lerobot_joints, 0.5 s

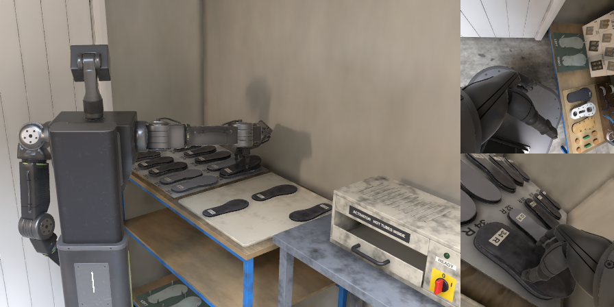R joints 73 73 -89 58 132 -57 -66, 519 -516 891, -2 8 -100, 81 58 3, 37, tips 13 6 105, 13 73 106, 5 38 53, -8 36 47, -18 35 43. L joints -21 3 -26 55 64 -13 30, 155 10 470, -3 -88 -48, -53 -39 75, 81, tips 13 10 103, 18 -89 104, 3 -90 105, -10 -90 102, -24 -88 86. Torso joints 714. Base. Camera -1740 -425 1804, 93 -2 -36, -2 -100 0
{"right_j1.pos": 73.4, "right_j2.pos": 72.6, "right_j3.pos": -89.2, "right_j4.pos": 58.2, "right_j5.pos": 132.0, "right_j6.pos": -56.8, "right_j7.pos": -65.6, "right_grip.pos": 45, "right_thumb_x.pos": 12.7, "right_thumb_y.pos": 5.9, "right_thumb_z.pos": 105.0, "right_index_x.pos": 13.5, "right_index_y.pos": 72.6, "right_index_z.pos": 105.7, "right_middle_x.pos": 5.4, "right_middle_y.pos": 37.6, "right_middle_z.pos": 52.7, "right_ring_x.pos": -8.3, "right_ring_y.pos": 36.0, "right_ring_z.pos": 47.1, "right_little_x.pos": -18.4, "right_little_y.pos": 35.5, "right_little_z.pos": 42.6, "left_j1.pos": -21.4, "left_j2.pos": 3.3, "left_j3.pos": -25.6, "left_j4.pos": 54.9, "left_j5.pos": 63.6, "left_j6.pos": -13.0, "left_j7.pos": 30.4, "left_grip.pos": 100, "left_thumb_x.pos": 12.7, "left_thumb_y.pos": 10.4, "left_thumb_z.pos": 103.3, "left_index_x.pos": 17.7, "left_index_y.pos": -89.0, "left_index_z.pos": 104.2, "left_middle_x.pos": 3.4, "left_middle_y.pos": -89.5, "left_middle_z.pos": 105.2, "left_ring_x.pos": -10.5, "left_ring_y.pos": -90.1, "left_ring_z.pos": 102.1, "left_little_x.pos": -23.6, "left_little_y.pos": -87.9, "left_little_z.pos": 85.7, "t1.pos": 714.0, "forward.pos": 0.0, "left.pos": 0.0, "turn_left.pos": 0.0}

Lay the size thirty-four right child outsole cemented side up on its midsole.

{"right_j1.pos": 71.4, "right_j2.pos": 71.7, "right_j3.pos": -88.8, "right_j4.pos": 57.1, "right_j5.pos": 133.2, "right_j6.pos": -55.7, "right_j7.pos": -67.3, "right_grip.pos": 50, "right_thumb_x.pos": 12.8, "right_thumb_y.pos": 3.9, "right_thumb_z.pos": 105.0, "right_index_x.pos": 13.3, "right_index_y.pos": 75.0, "right_index_z.pos": 105.7, "right_middle_x.pos": 5.4, "right_middle_y.pos": 37.6, "right_middle_z.pos": 52.6, "right_ring_x.pos": -8.3, "right_ring_y.pos": 36.1, "right_ring_z.pos": 47.2, "right_little_x.pos": -18.2, "right_little_y.pos": 35.5, "right_little_z.pos": 42.6, "left_j1.pos": -21.3, "left_j2.pos": 3.3, "left_j3.pos": -25.6, "left_j4.pos": 54.9, "left_j5.pos": 63.6, "left_j6.pos": -13.0, "left_j7.pos": 30.4, "left_grip.pos": 100, "left_thumb_x.pos": 12.6, "left_thumb_y.pos": 10.3, "left_thumb_z.pos": 103.3, "left_index_x.pos": 17.7, "left_index_y.pos": -89.0, "left_index_z.pos": 104.3, "left_middle_x.pos": 3.4, "left_middle_y.pos": -89.5, "left_middle_z.pos": 105.2, "left_ring_x.pos": -10.6, "left_ring_y.pos": -90.1, "left_ring_z.pos": 102.1, "left_little_x.pos": -23.7, "left_little_y.pos": -87.9, "left_little_z.pos": 85.7, "t1.pos": 714.0, "forward.pos": 0.1, "left.pos": -0.1, "turn_left.pos": 0.0}
